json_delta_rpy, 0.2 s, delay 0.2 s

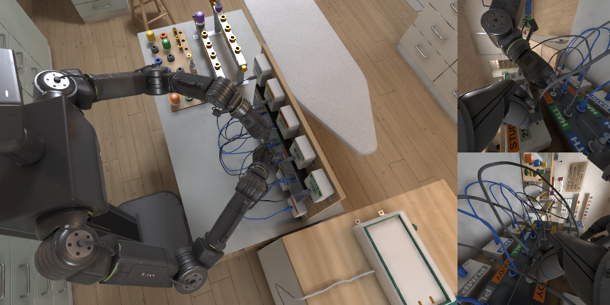R 628 -72 214, 74 0 -68, 0 100 0, 1, tips 13 30 104, 13 49 106, 6 37 53, -8 36 47, -18 35 43. L 627 -2 299, 74 0 -67, 0 100 0, 0, tips 13 -31 104, 13 -51 106, 5 -38 52, -8 -36 47, -18 -35 43. Base. Camera 381 -348 1046, 13 38 -92, 95 -31 0

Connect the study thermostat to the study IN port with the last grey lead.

{"right": {"grip": 0.00}, "left": {"position": {"x": -0.1, "y": 0.3, "z": 0.1}, "thumb": {"thumb_x": 0.3, "thumb_y": 6.0, "thumb_z": 2.9}, "index": {"index_x": -1.0, "index_y": -6.0, "index_z": 3.0}}}
